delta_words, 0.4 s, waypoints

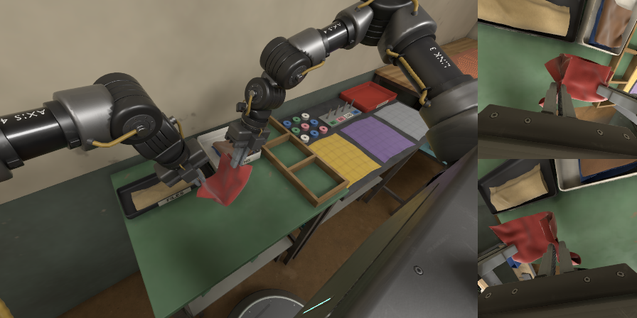R 15 459 405, -28 94 -21, 78 35 51, 8. L -84 458 341, 28 94 22, 80 -35 49, 5. Base. Camera 615, 3 74 67, 100 -5 0

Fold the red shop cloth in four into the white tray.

R right 14 up 21 away 57 cw 1 tipleft 1 close 4 L right 12 up 22 away 56 tipaway 2 cw 1 close 2
